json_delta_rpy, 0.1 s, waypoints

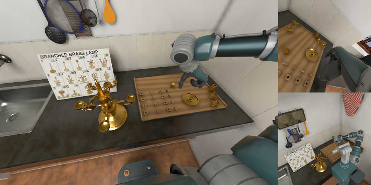R 406 -319 205, -1 0 -100, -8 -100 0, 42, tips 15 8 124, 15 86 125, 7 44 74, -10 40 66, -21 39 60. Base. Head -10 50. Camera 128 -18 543, 63 -11 -77, -18 -98 0

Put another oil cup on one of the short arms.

{"arm": {"position": {"x": 11.5, "y": -124.4, "z": -37.7}, "rotation": {"roll": -0.2, "pitch": -0.5, "yaw": -15.9}, "thumb": {"thumb_x": 0.3, "thumb_y": -0.7, "thumb_z": -0.1}, "index": {"index_x": 0.2, "index_y": -1.1, "index_z": 0.0}, "middle": {"middle_x": 0.0, "middle_y": 0.1, "middle_z": -0.4}, "ring": {"ring_x": 0.0, "ring_y": 0.1, "ring_z": -0.7}, "little": {"little_x": 0.3, "little_y": -0.1, "little_z": 0.0}}, "base": {"forward": -0.5, "left": 0.4, "turn_left": 0.0}, "head": {"pan": -0.5, "tilt": -0.3}}
